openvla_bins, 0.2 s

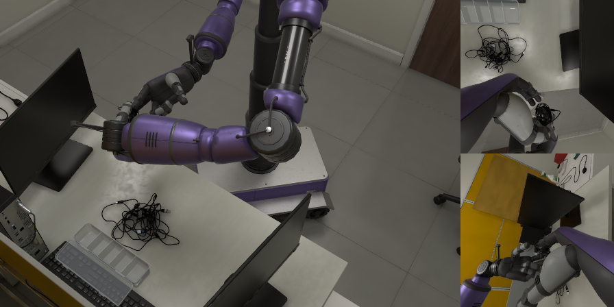R -260 -162 1723, 0 63 -78, -95 25 20, 168, tips 26 -19 216, 42 186 217, 11 183 219, -17 71 115, -37 68 105. L -352 -114 1706, 0 -62 79, 2 -79 -62, 88, tips 26 -24 218, 41 -139 220, 11 -139 219, -17 -70 116, -37 -68 104. Camera 2286, 2 -63 -78

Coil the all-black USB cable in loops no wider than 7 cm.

128 128 128 128 128 128 255 128 128 128 128 128 128 128 128 128 128 128 128 128 128 128 128 124 132 128 128 128 134 128 128 128 128 128 128 128 128 128 128 128 128 128 128 128
